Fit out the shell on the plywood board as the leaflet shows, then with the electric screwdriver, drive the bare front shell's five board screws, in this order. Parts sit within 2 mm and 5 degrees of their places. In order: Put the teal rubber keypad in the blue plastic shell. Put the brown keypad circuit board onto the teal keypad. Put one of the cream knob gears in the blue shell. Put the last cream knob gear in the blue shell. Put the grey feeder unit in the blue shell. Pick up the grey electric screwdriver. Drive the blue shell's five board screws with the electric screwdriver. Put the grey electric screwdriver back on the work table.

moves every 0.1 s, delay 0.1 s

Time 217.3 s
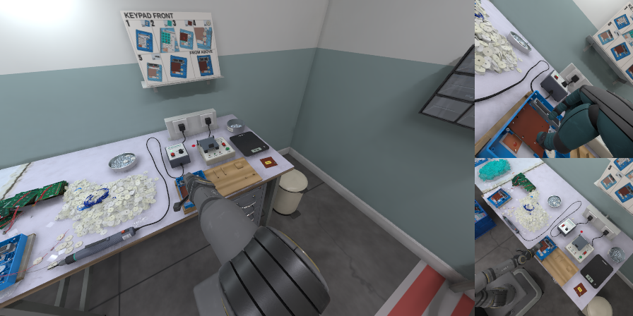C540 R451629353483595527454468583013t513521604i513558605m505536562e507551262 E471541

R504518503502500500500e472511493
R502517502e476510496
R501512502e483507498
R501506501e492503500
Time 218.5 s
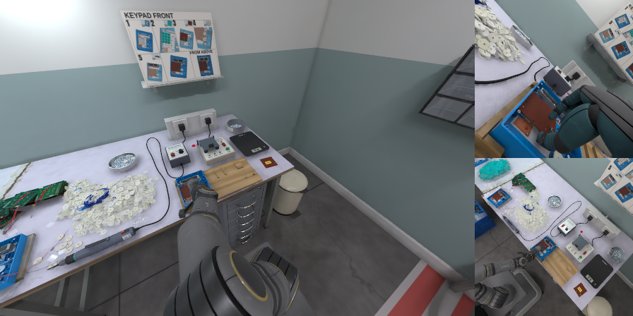C540 R452636354483594530454466582013t513521604i513558605m505536562e494556258 E471541

R498500505
R498500505
hold
hold
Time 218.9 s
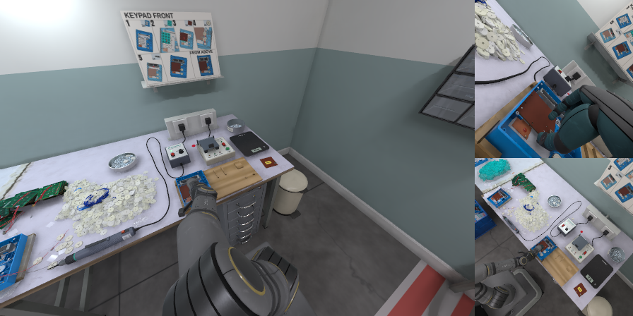C540 R452636355484594530454466582013t513521604i513558605m505536562e493556259 E471541

R501500499
R502500497
R502496496
R502491497
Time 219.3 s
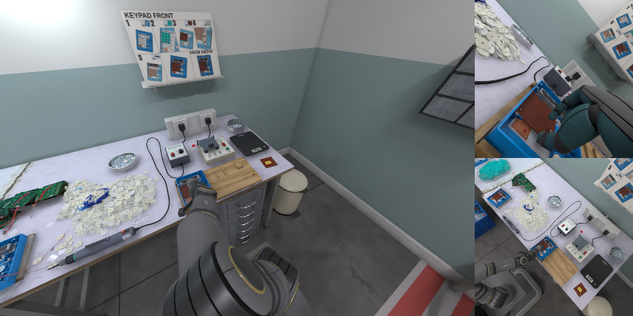C540 R452636354484594530454466582013t512521604i513558605m505536562e493556259 E471541

R502484498
R502478498
R501478499
R501481500
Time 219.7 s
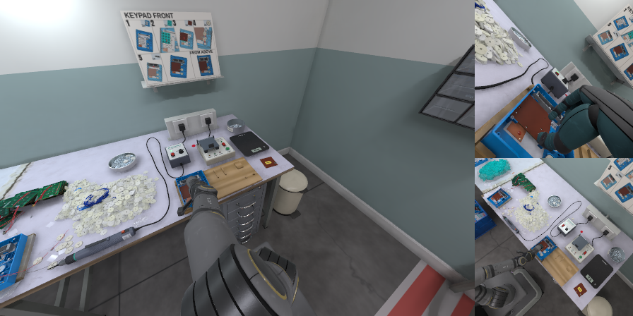C540 R452631353484594530454466582013t512521604i513558605m505536562e500554258 E471541

R501488501
hold
hold
hold
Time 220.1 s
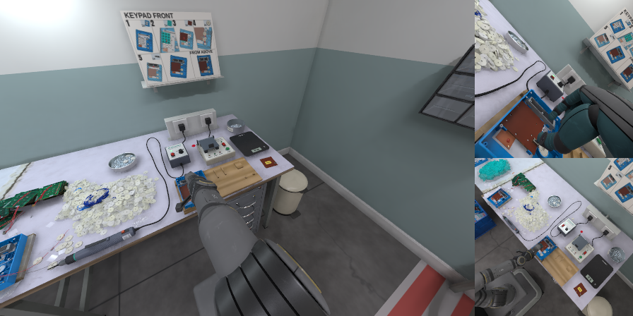C540 R452626353484594530454466582013t512521604i513558605m505536562e506552259 E471541

hold
R500498502500501501500
R501493505500502501500
R503485511500505502500
R505478516499507503500
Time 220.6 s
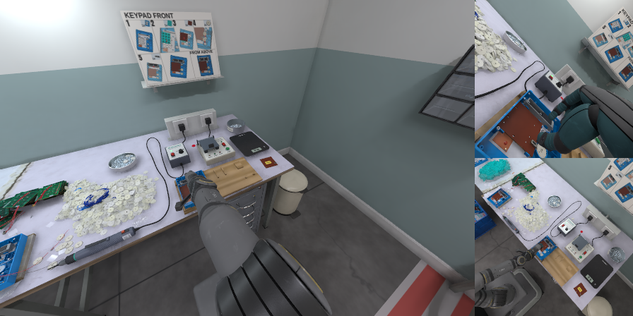C540 R453625354484594530456466583013t512521604i513558605m505536562e506552259 E471541

R507475519496509504500e518494513
R509478518491508504500e520494518
R509484514485506504500e519494522
R506491510481502504500e517495525
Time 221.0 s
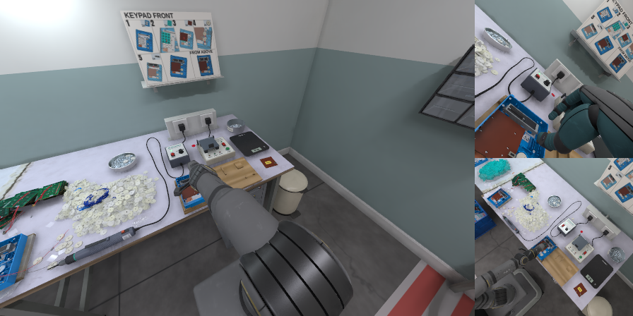C540 R455617360482595526466469589013t512521604i513558605m505536562e512550263 E471541

R501496505478498504500
R494498500478493505500
R489498497480489506500
R486496496484487507500
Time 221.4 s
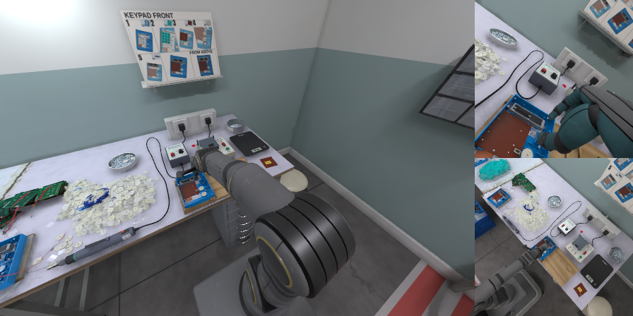C540 R455615360477597501464491593013t512521604i513558605m505536562e517549272 E471541

R487495497489488507500
R489495498493491506500
hold
R497498500
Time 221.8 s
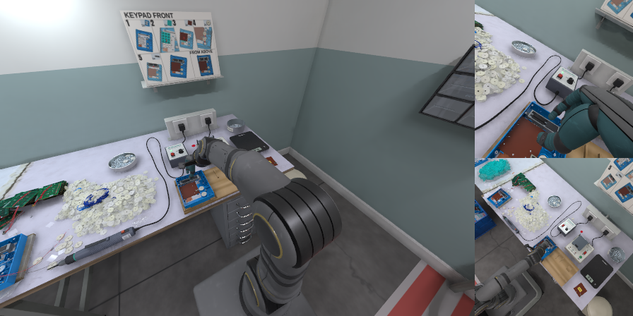C540 R450614358471594484452500588013t512521604i513558605m505536562e516549278 E471541

hold
hold
hold
B500503500
B498511500
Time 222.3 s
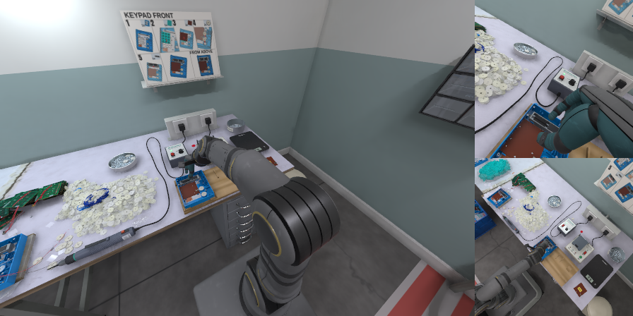C540 R450613358470594484452500588013t512521604i513558605m505536562e516549279 E471541

B496522500
B494535500
B492546500
R499500500 B491555500
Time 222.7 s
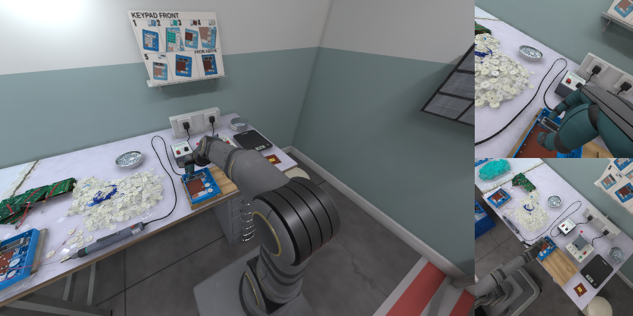C541 R450614357470594484452500588013t512521604i513558605m505536562e518549279 E471541

B490562500
B489567500
B488569499
B488569499
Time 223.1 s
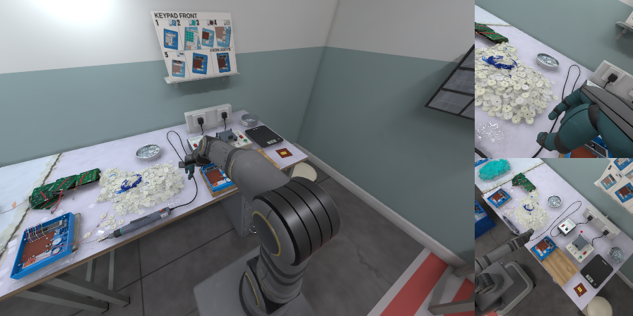C541 R447614356470594484452500587013t512521604i513558605m505536562e517549279 E471541

B489567500
B490562500
B491555500
B492546500
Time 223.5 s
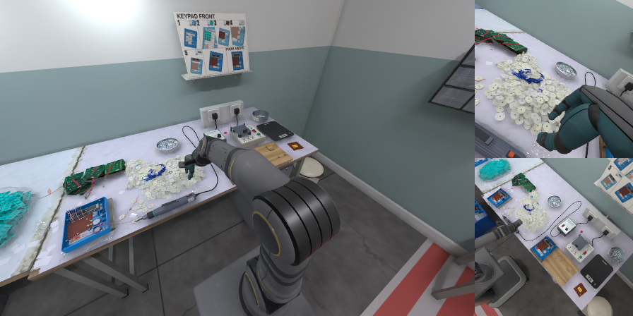C541 R447615353470594484452500588013t512521604i513558605m505536562e515551275 E471541

B494535500
B496523500
B498511500
hold
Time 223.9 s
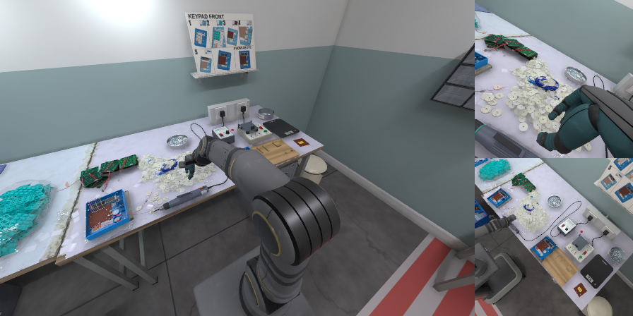C541 R451614357470594484453500588013t512521604i513558605m505536562e517549277 E471541

hold
hold
hold
E506502
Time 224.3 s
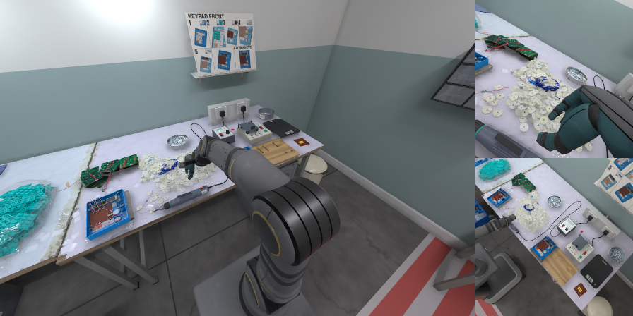C541 R451614356470594484452500588013t512521604i513558605m505536562e517550276 E471541

E524508
E544515
E552518
E540514
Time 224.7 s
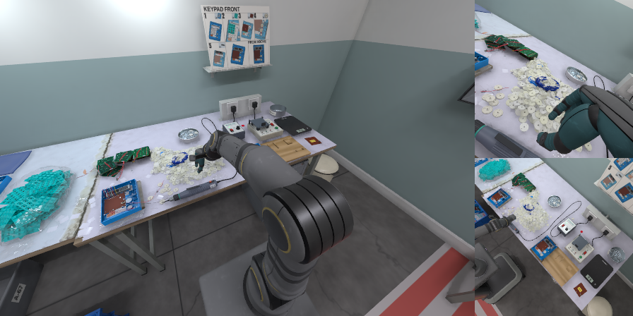C541 R461611364469594486459500591013t512521604i513558605m505536562e521547279 E477543

hold
hold
hold
hold
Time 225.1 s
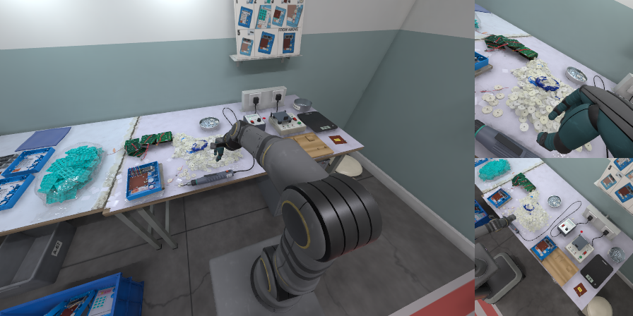C545 R479611365468594490470500596013t512521604i513558605m505536562e527547273 E483545

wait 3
Rt500496501i500505501m500500504
Rt500487502i500514502m499504519
Rt500476501i502523501m498523537
Rt501474499i506525499m498545538
Rt500479497m500545524
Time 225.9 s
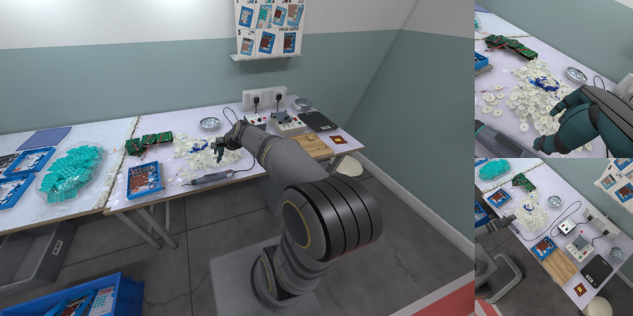C545 R479611365468594490471500596033t512510606i513571607m504540581e528547273 E483545

Ri505510497m502533507
Ri503504499m502517500
hold
R500501500t500502501i501494501m501496500
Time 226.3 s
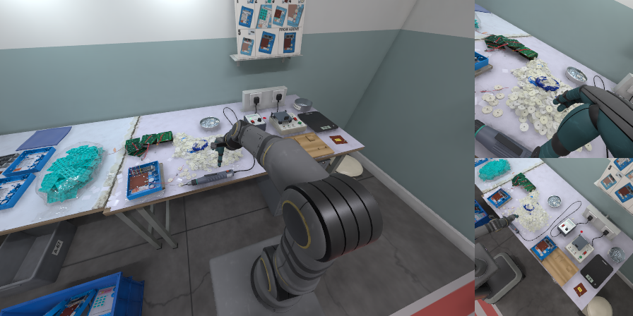C545 R479611365468594490471500596081t512490603i519588604m505586605e528547273 E483545

R498505498501500497500t500509501i500487501m500488500
R494512495502500493500t500511501i500487501m500488500
R490520491504499487500t500512501i500489500m500488500
R486526488505499483500i500496500m500495500
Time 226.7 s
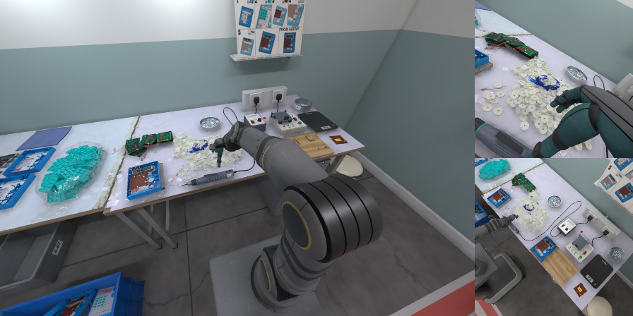C545 R478613364471595491471500596071t512495604i520578606m505579605e527547273 E483545

R485529487505499482500t500506499i500496500m500495500
R485529488505499483500t500503498i500497500m500496500
R488525491505499486500t500500499i500500499m500499500
R492521494504499490500t500502500i500496500m500495500
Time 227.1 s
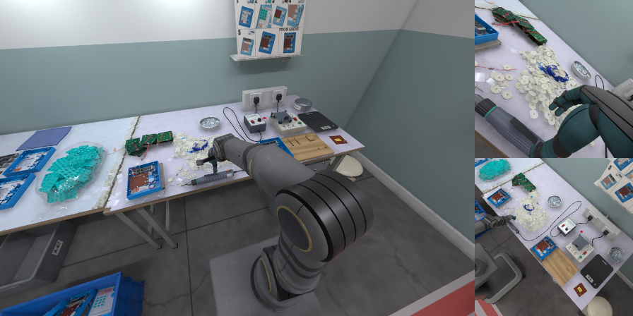C545 R474622360490599496470501595054t512505605i520572606m505572605e526547274 E483545

R495518497502499494500i500499500m500499500
R497517498t500503500i500498500m500499500
R499517499500500499500t500508500i500497500m500497499
R500517499t501500500i500499500m500500499
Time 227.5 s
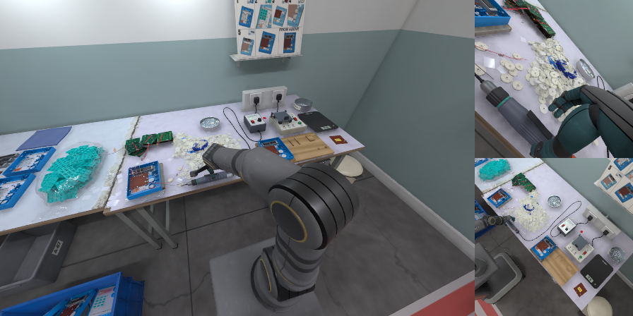C545 R472629358500600500469500595050t513507605i520570605m505569605e524547278 E483545

R501517500t500501500i500501500m500501500
R501516501
R501511501
hold
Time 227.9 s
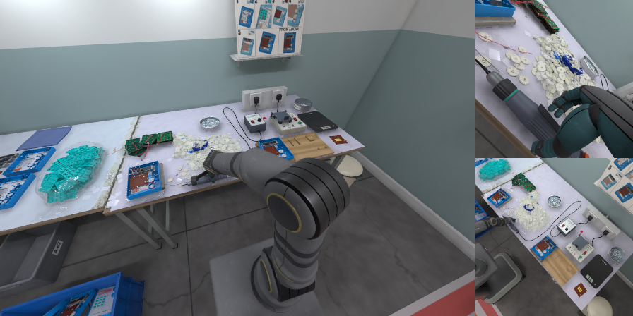C545 R472635358500600500469500595047t513509605i520569605m505569605e523548281 E483545

hold
hold
Rt500503500i500497500m500497500
Rt500505500i500495500m500495500
Ri500495500m500495500
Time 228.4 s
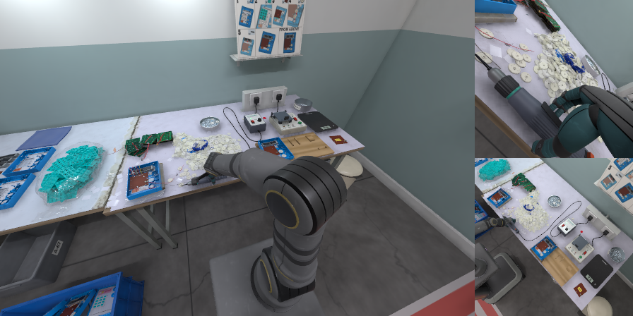C545 R472637358500600500469500595045t513510605i520568605m505569605e523548281 E483545

Rt500504500i500495500m500495500
Rt500504500i500495500m500495500
Rt500504500i500495500m500495500
Rt500504500i500495500m500495500
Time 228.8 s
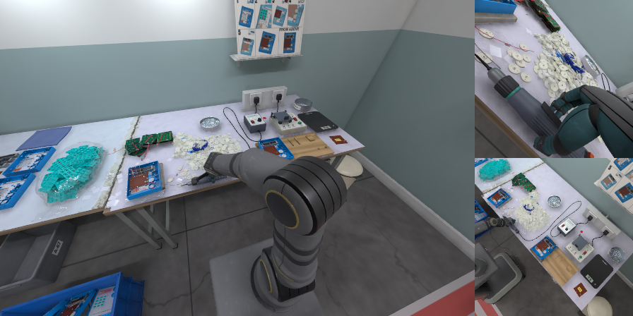C545 R472637358500600500469500595034t513515605i520562605m505562605e523548281 E483545

Rt500505500i500495500m500498500
Rt500501500i500499500
Rt500505499i499498499m500498499
Rt500509498i499496499m500496499
Rt501510498m500495498
Rt501510498i500494499m500494498
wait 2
R499500504
R497500508
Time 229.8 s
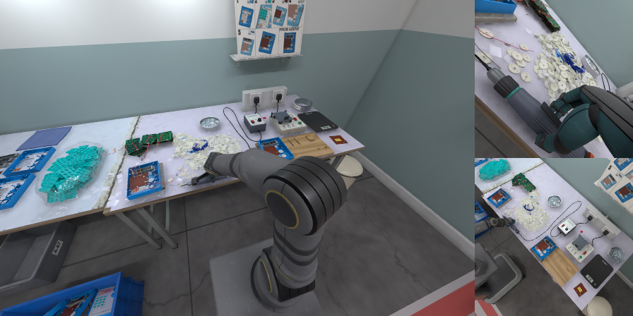C545 R472637358500600500469500595029t513518605i520560605m506560605e523548281 E483545

R496500512
R496500513
R497500513
R497500512
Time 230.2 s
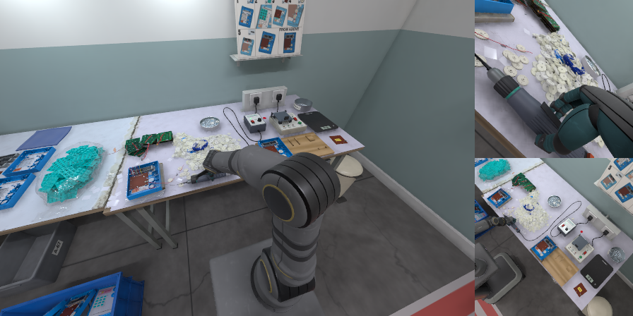C545 R471637361500600500469500595029t513518605i520559605m506559605e522548284 E483545

R498500509
hold
hold
hold
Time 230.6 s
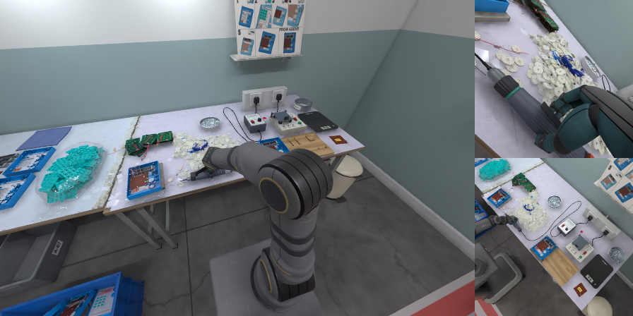C545 R470637364500600500469500595029t513518605i520559605m506559605e522549287 E483545

Rt500508498i499497499m500497499
Rt500503500i500499500m500499500
Rt500499500i500501500m500501500
Rt500499500i500501500m500501500
Rt500498500i500502500m500502500
Rt500498500i500503500m500503500
Rt500494500i500506500m500506500
Rt500493500i500508500m500508500
Rt500495500
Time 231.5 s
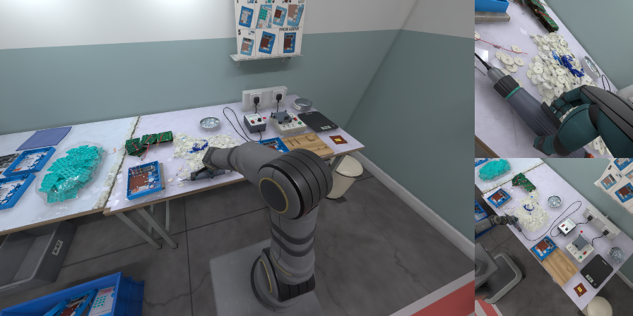C545 R470637364500600500469500595037t513514605i520563605m506563605e522549287 E483545

hold
hold
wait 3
R500489500
R500479500
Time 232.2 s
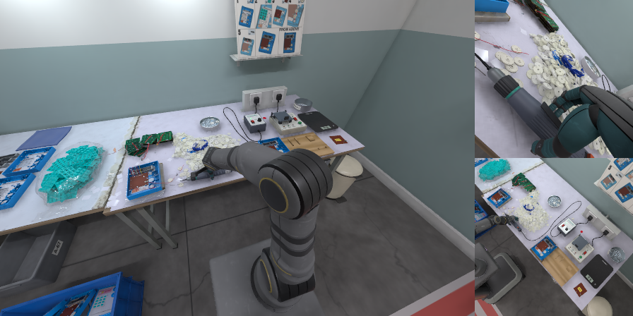C545 R470637364500600500469500595047t513509605i520569605m506570605e522549287 E483545

R500471500
R501473500
R500481500500499500500
hold
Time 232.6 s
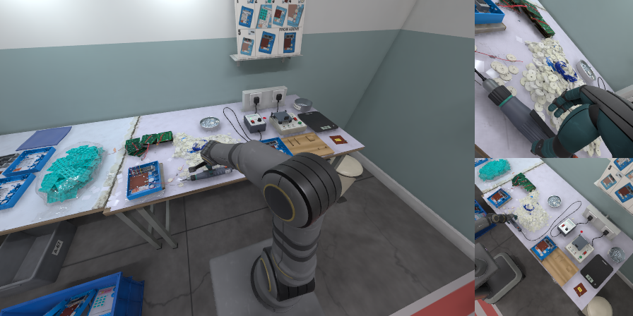C545 R470629364500600500469500595047t513509605i520569605m506570605e523548283 E483545

R500497501
hold
hold
R510500501
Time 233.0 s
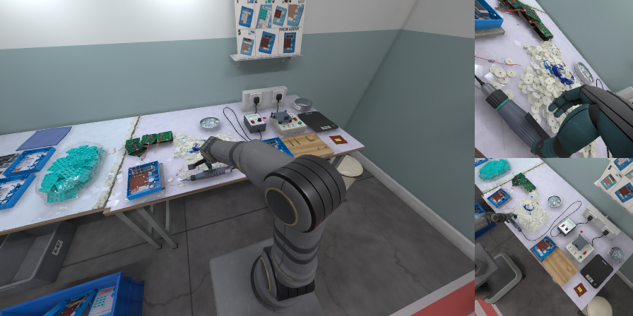C545 R470627364500600500468500595047t513509605i520569605m506570605e523548282 E483545

R520499502500501500500
R531499503
R533501503
R526507502
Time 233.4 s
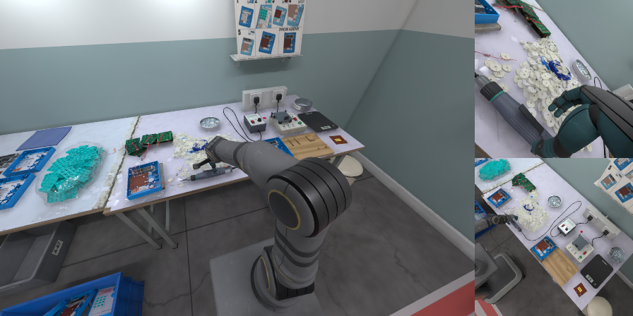C545 R475626365500600500469500595047t513509605i520569605m506570605e524547280 E483545

R515512501
R506511501
R502506501
hold
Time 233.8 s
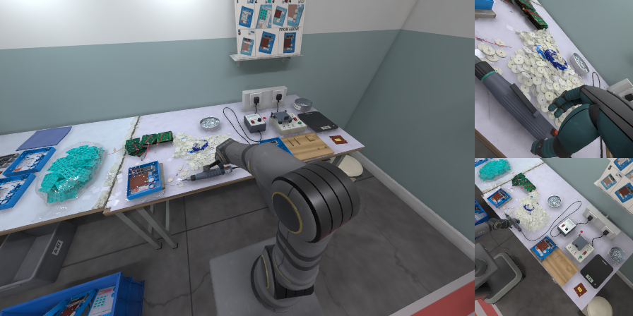C545 R482629365500600500469500595047t513509605i520569605m506570605e525547279 E483545

hold
hold
R501503498
R501506496
R502508494
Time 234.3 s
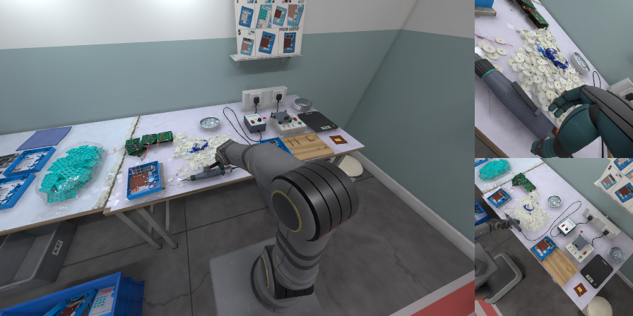C545 R482630365500600500469500595047t513509605i520569605m506570605e525547279 E483545

R502508495
hold
R501503499
hold
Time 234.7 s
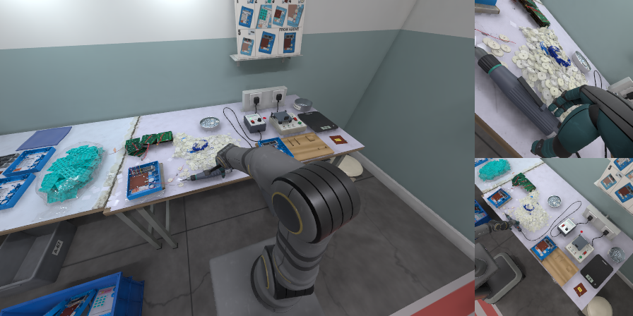C545 R482632363500600501469499595048t513509605i520570605m506570605e525547279 E483545

R500502499499500500500
hold
hold
Ri499500500m500498501
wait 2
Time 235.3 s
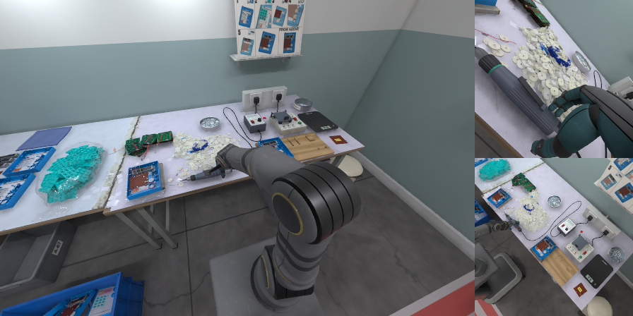C545 R482632363500600501469499595049t513509605i520570605m505571605e525547278 E483545

hold
Ri500499500m500498500
hold
R501501500m500497500
R502501498499500500500i501499500
R503502495
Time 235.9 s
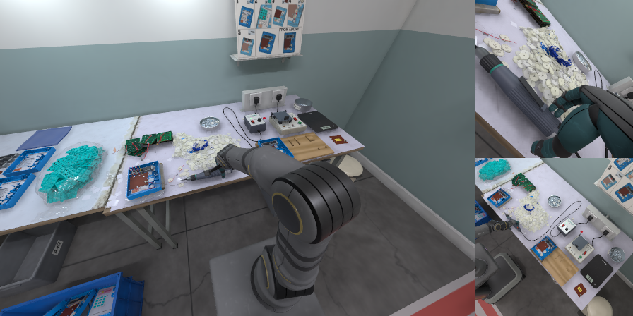C545 R482633363500600500469500595048t513509605i519569605m505570606e525547279 E483545

R503501493
R503501492
R503500492i500500501
R503500492
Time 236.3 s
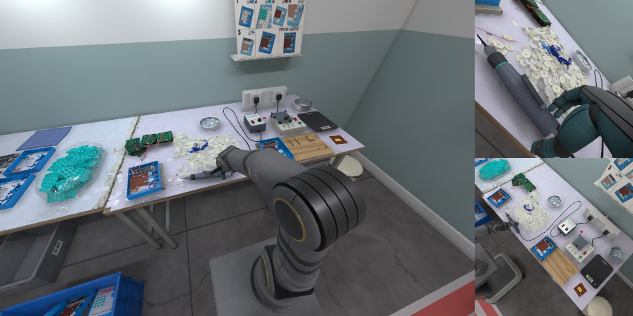C545 R483633361500600500469500595047t513509605i520569605m505568605e525547277 E483545

R503501492m499500500
R503501492
R503501492
R503501491m500500499
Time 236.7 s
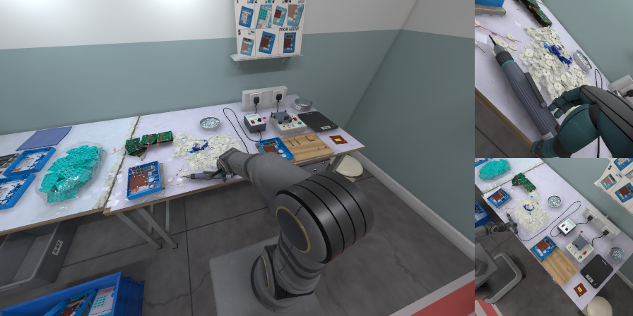C545 R484633358499600500469500595048t513509605i520570606m505569606e526547274 E483545

R503502491i500499500
R503502492i500498499m501501500
R503502492
R503502492
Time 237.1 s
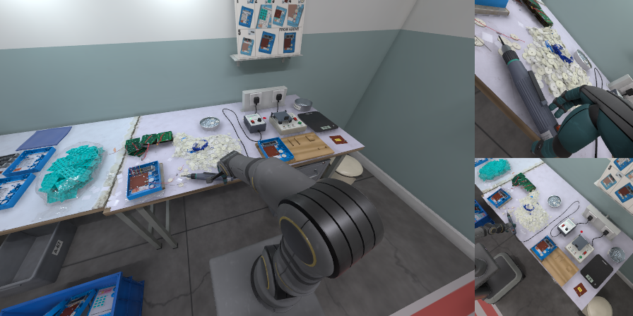C545 R485633355500600500469500595049t513509605i520572605m505569605e526547271 E483545

R504502492i499496500
R503502493
R503501495i499495500
hold
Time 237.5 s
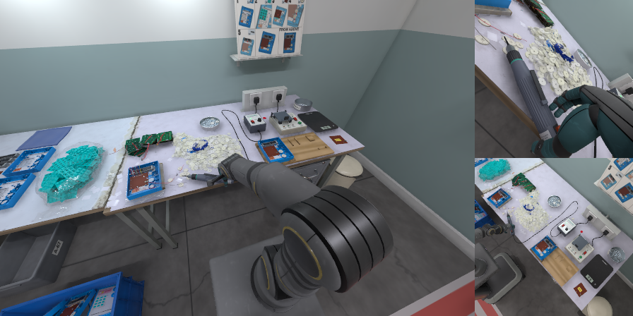C545 R486633352499600500469500595049t513509605i520572605m505570605e527547268 E483545

R501501499i500494500
hold
Ri500495500
hold
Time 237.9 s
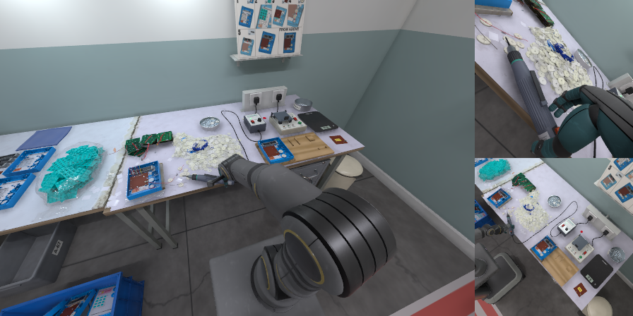C545 R486633352499600500469500595048t513509605i520570605m505570605e527547267 E483545

hold
R501499499
R501496497499500499500
R502488495
R502481494
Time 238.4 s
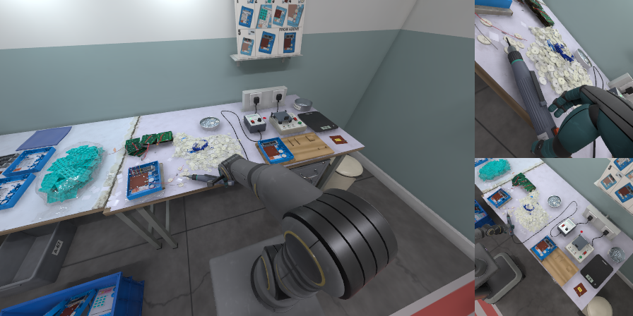C545 R486633351500600500469500595047t513509605i520568605m505570605e527547266 E483545

R501483496i500501500
Ri500503500
hold
Ri500502500
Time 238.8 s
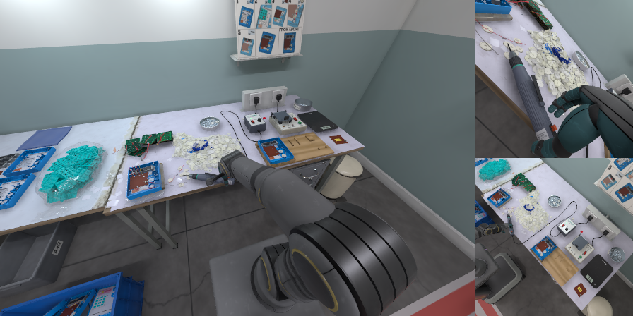C545 R486627350500600499469501595047t513509605i520567605m505570605e528547262 E483545

hold
hold
hold
hold
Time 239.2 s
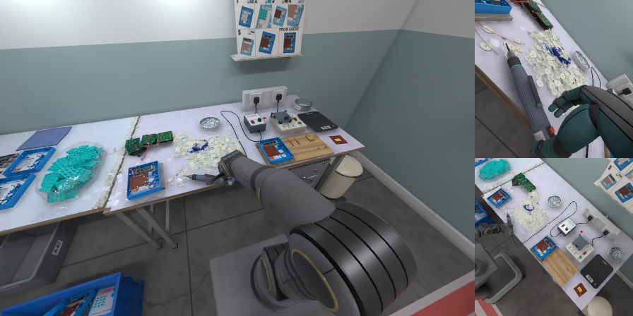C545 R486627350500600499469501595048t513509605i520569605m505570605e528547262 E483545

hold
R497499503500504500500
R492500506500509500500
R485500510500516500500
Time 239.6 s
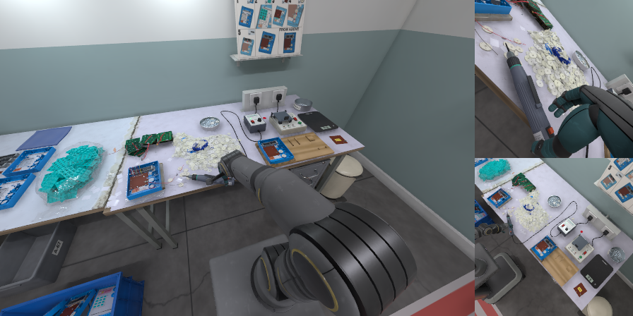C545 R486627350500600499470501595048t513509605i520569605m506570605e528547262 E483545

R480501512500521500500
R477500513500523500500
R478499512501523500500
R482499511501519501500
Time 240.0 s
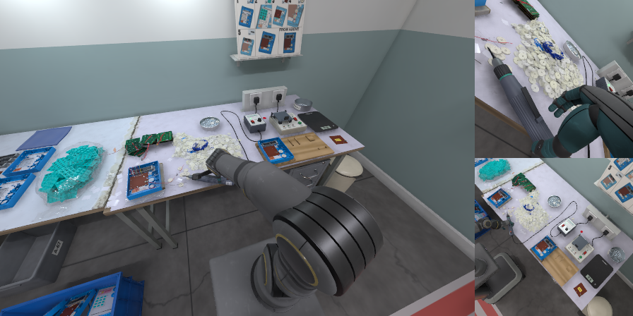C545 R480628353501600499491501600048t513509605i520569605m506570605e524547269 E483545

R486499508501514501500
R492500506501508501500
hold
R500500501
